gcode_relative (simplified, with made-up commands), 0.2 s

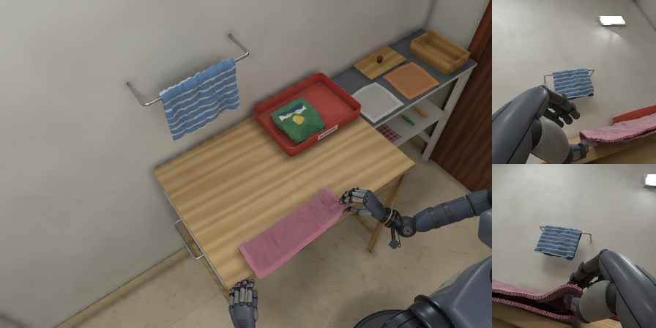R 526 -10 859, 70 65 -30, 39 2 92, 6, tips 15 38 123, 21 59 125, 4 60 125, -13 59 122, -28 62 110. L 442 411 855, 73 -61 -30, -39 -2 -92, 35, tips 15 -22 124, 21 -72 125, 4 -72 126, -13 -72 122, -28 -74 109. Base. Camera 48 549 2099, 53 -24 -81, -50 -86 -8

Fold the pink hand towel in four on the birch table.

T1 G91 G1 X0.5 Y-6.2 Z0.9 A0.0 B0.0 C0.0 S23.4
T1 M100 (thumb) 0.3 -3.7 0.1
T1 M100 (index) -0.1 2.2 -0.3
T1 M100 (middle) -0.1 2.3 -0.4
T1 M100 (ring) 0.1 5.0 -0.2
T1 M100 (little) 0.2 2.5 0.0
T2 G91 G1 X0.0 Y0.0 Z0.0 A0.0 B0.0 C0.0 S34.9
